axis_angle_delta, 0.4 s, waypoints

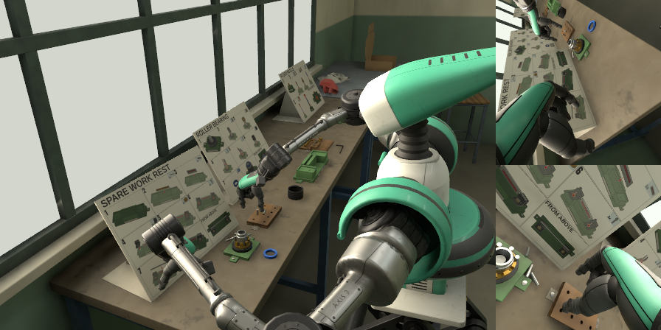R 502 -162 89, -2 -14 -99, 100 1 -2, 33, tips 15 13 127, 15 79 129, 7 43 71, -10 41 62, -22 40 56. L 496 283 147, 42 7 -91, -2 100 6, 39, tips 15 -10 125, 15 -83 126, 6 -44 74, -10 -40 66, -22 -39 59. Base. Camera -14 896 782, 40 -81 -42, -90 -43 -3

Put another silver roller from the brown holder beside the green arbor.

right position: 0.0 -0.1 -0.1; rotation: 0.07 1.00 0.02 0.8; gripper: 7.1; thumb: -0.1 -2.6 -0.4; index: 0.0 2.5 -0.5; middle: 0.0 0.0 0.4; ring: 0.0 -0.1 0.3; little: 0.0 -0.1 0.3
left position: 0.0 0.0 0.0; gripper: 3.9; thumb: 0.0 0.0 0.0; index: 0.0 -0.1 0.0; middle: 0.0 0.0 0.0; ring: 0.0 0.0 -0.1; little: 0.1 0.0 -0.1
base: 0.0 0.0 0.0
